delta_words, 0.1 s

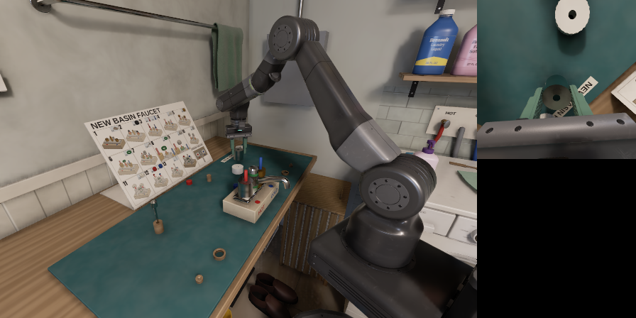R -1 387 919, 0 100 -1, -97 0 -24, 44. Base. Camera 441, 0 42 91, 100 0 0

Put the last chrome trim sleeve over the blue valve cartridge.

R right 3 up 32 near 12 tipaway 0 close 10 B500500500
